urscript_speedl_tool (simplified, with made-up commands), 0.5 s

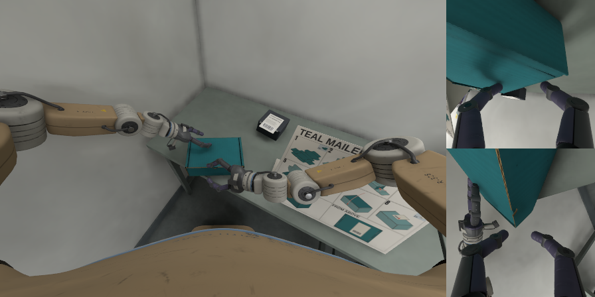R -47 508 239, -82 43 37, 1 67 -74, 39, tips 0 -29 147, 0 26 147. L -80 518 410, 68 68 27, -50 16 85, 65, tips 0 43 146, 0 -39 146. Base. Head 0 55. Camera 604, 0 82 57, 100 0 0

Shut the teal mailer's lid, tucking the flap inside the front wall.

right: speedl(in_tool([-0.001, 0.001, -0.001, 0.00, 0.00, 0.00]), a=5)
right: rq_move(179)
right: set_thumb([0.000, 0.003, -0.001])
right: set_index([0.000, 0.000, 0.000])
left: speedl(in_tool([0.000, -0.001, 0.000, -0.01, 0.00, 0.01]), a=5)
left: rq_move(110)
left: set_thumb([0.000, -0.002, 0.000])
left: set_index([0.000, 0.011, 0.001])
set_base([0.000, 0.000, 0.000])
set_head([0.00, 0.00])
